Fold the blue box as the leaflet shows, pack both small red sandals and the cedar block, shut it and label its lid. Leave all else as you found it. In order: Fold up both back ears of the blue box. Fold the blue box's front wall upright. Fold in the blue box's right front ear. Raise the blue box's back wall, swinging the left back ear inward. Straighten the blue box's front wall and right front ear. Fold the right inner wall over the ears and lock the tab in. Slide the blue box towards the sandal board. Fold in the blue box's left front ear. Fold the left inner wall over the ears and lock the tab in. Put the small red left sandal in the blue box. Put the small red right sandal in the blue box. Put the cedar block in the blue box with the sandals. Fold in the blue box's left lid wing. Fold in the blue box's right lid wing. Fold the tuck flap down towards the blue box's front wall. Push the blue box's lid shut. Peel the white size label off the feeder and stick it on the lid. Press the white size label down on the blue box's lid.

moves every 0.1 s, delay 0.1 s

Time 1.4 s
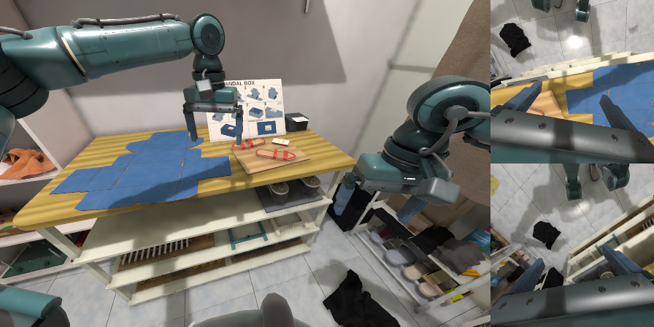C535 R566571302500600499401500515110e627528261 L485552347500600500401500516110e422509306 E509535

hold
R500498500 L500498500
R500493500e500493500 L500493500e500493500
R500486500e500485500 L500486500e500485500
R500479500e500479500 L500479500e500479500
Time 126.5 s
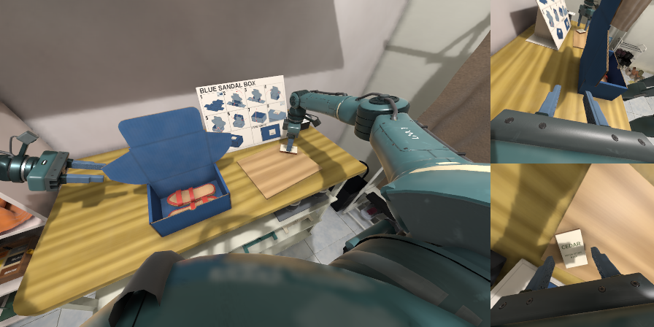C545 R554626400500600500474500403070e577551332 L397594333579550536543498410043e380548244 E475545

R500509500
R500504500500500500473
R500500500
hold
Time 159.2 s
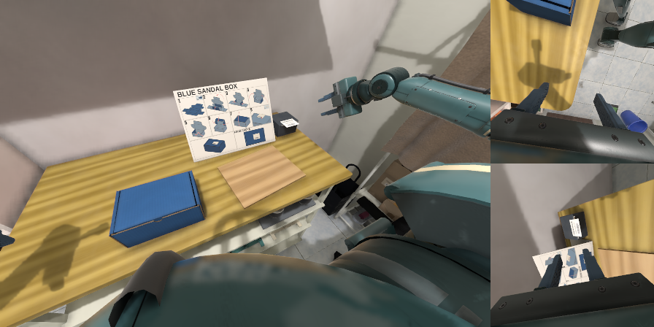C545 R574574395468564570527577442039e624539289 L388588269500600500540500408086e373531195 E475545

B500479500
B500486500
B500493500
hold
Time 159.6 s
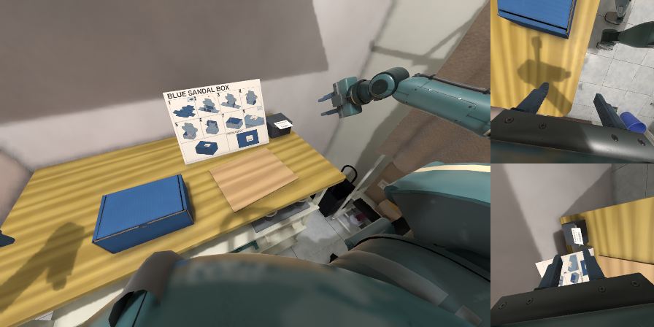C545 R574574395468564570527577442039e624539289 L388588269500600500540500408086e373531194 E475545

hold
hold
hold
hold
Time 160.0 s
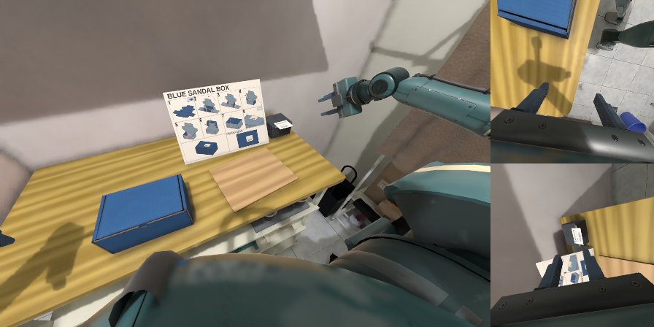C545 R574574395468564570527577442039e624539289 L388588269500600500540500408086e374531195 E475545

E511497
E532493
E553488
E557488
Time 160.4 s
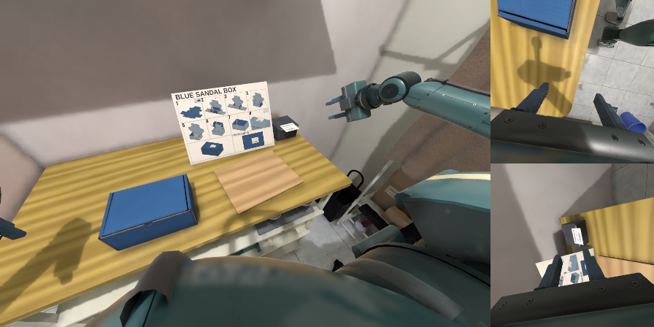C543 R590574387475564573521577439039e629540277 L393589279500600500531500405086e371531207 E481544

E542491
hold
hold
hold
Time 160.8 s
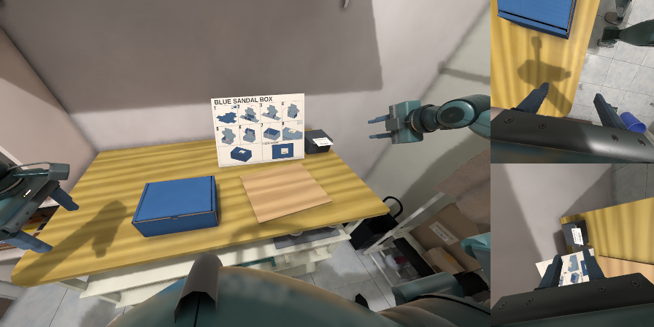C542 R612575373486564575512577437039e635540258 L401589294500600500517500401086e369532226 E489542

hold
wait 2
R499505505
R499512513501500500500
R498522523
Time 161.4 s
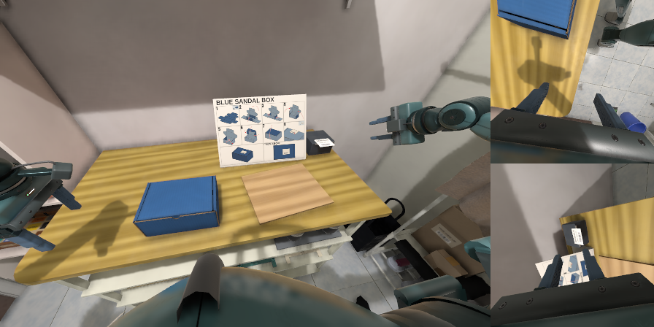C542 R612577375486564576512577437039e635541260 L401589295500600500517500401086e369532227 E489542

R497530531502500500500
R496536536503500501500
R495537537504500501500
R495537535504500501500
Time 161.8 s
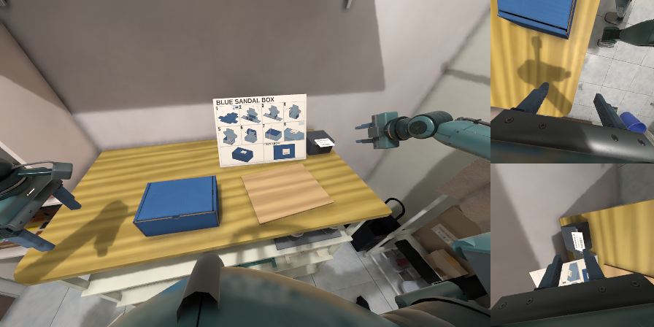C542 R610591389485561578511579440039e631544273 L401589295500600500517500401086e369532226 E489542

R495534532505501500500
R496527525504501500500
R498518516503500500500
R500508507
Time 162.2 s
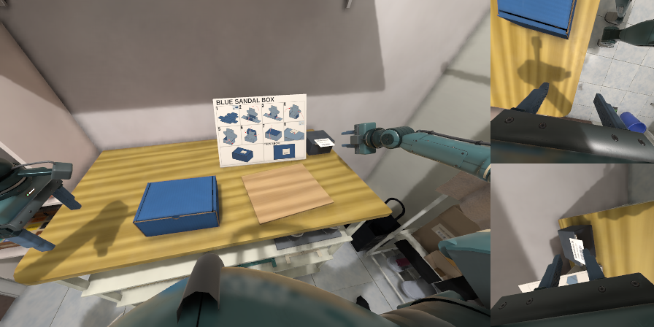C542 R608602400485557581510582444039e625549284 L401589295500600500517500401086e369532226 E489542

R500502502
hold
hold
R499505504502500501500
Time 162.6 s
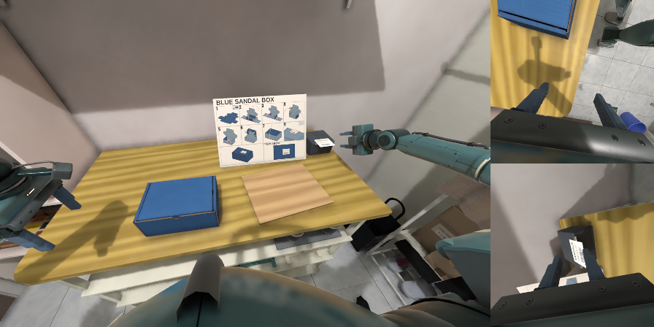C542 R608603400485556581510583445039e625549284 L401589295500600500517500401086e369532227 E489542

R497512508503500501500
R495519514504500501500
R494522518505500501500
R495520519
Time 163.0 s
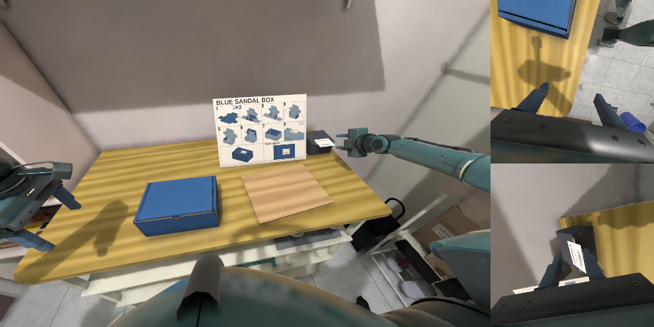C542 R607609405484551584509586450039e621555289 L401589295500600500517500401086e369532227 E489542

R497515516
R498508511
R499504506500500500460
hold
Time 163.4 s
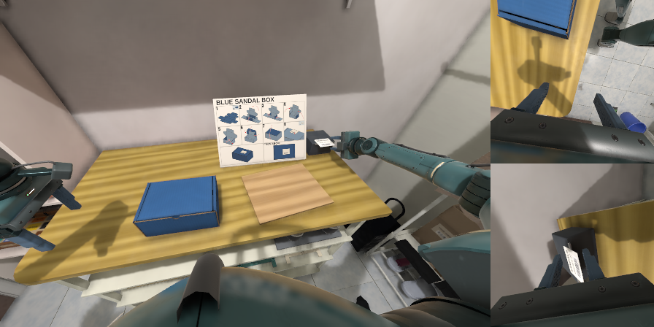C542 R605614410484550585509586451039e616561293 L401589295500600500517500401086e369532226 E489542

hold
hold
hold
hold
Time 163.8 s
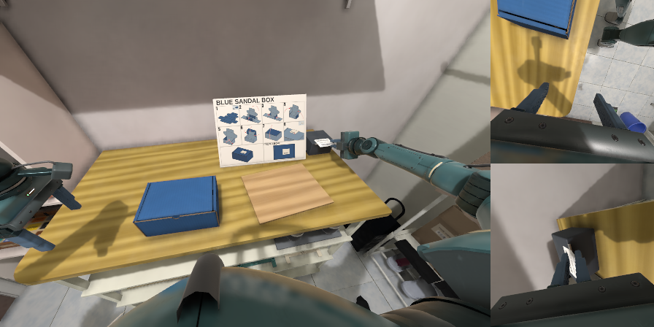C542 R606613411484550585509586451003e616561293 L401589295500600500517500401086e369532227 E489542

hold
hold
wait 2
R500499501501500499500
R499499501501500497500
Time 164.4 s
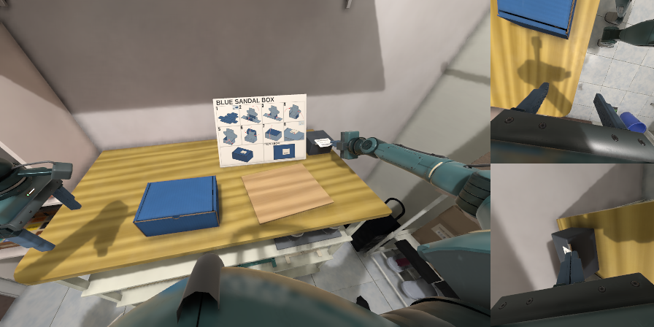C542 R606614410484551585509586450000e616561293 L401589295500600500517500401086e369532227 E489542

R499498501501500495500
R499498502502500494500
R499497501502500494500
R499497501502500494500e501490503
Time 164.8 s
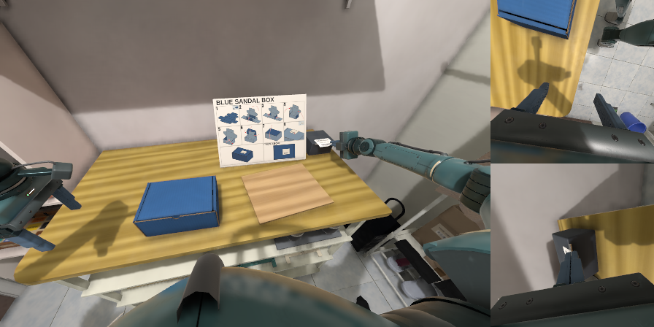C542 R606614410488550586516586452000e616557295 L401589295500600500517500401086e369532227 E489542

R498497501502500492500
R498497501503500490500
R498496501503500489500
R498496501503500488500
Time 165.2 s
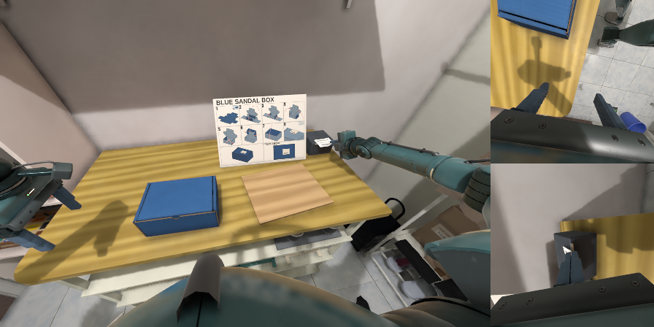C542 R605613410494549587526585454000e617560293 L401589295500600500517500401086e369532227 E489542

R498495501503500490500
R498495501502500493500
R499495501502500496500
hold
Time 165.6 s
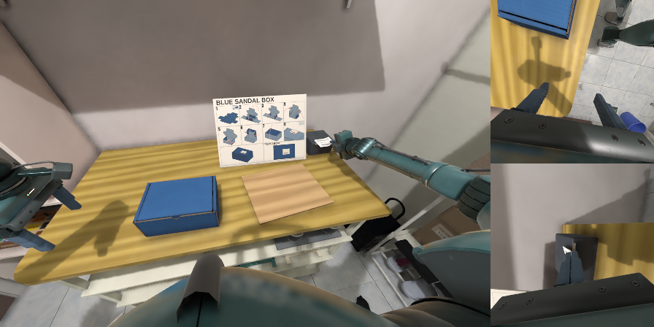C542 R605612410501548588538581455000e616563291 L401589295500600500517500401086e369532226 E489542

hold
R499496501
R500501500500500500500
hold
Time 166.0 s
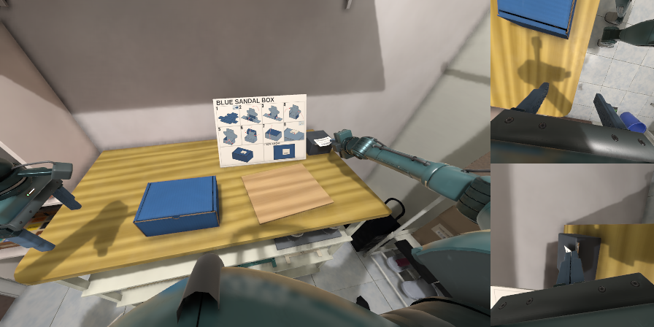C542 R605611411501547588538582456000e617563292 L401589295500600500517500401086e369532227 E489542

hold
hold
R501499499499500501500
R501495498498500502500
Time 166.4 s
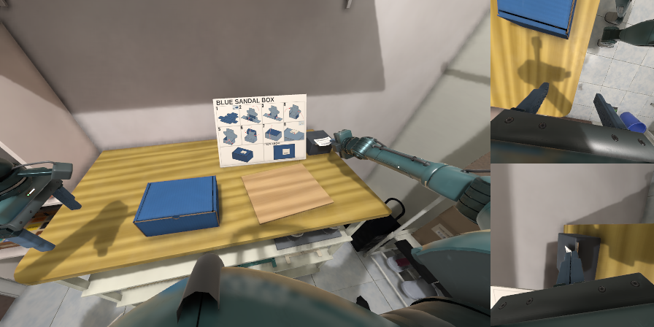C542 R605611410501547588538582456000e617563291 L401589295500600500517500401086e369532227 E489542

R501488494496501504500
R501482489494501507500
R502477485493501511500
R503476482492501513500
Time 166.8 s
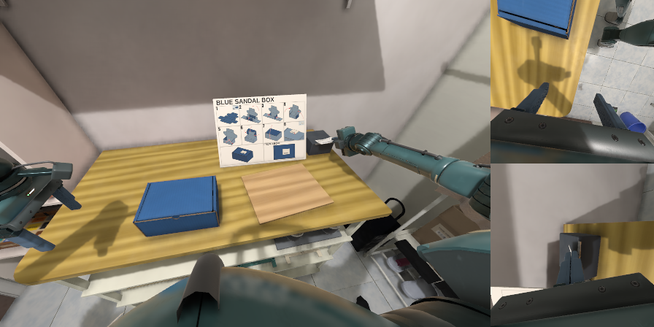C542 R606606407498552585531581451000e621555289 L401589295500600500517500401086e369532226 E489542

R502481485494501511500
R501488490496500508500
R500495495498500504500
hold
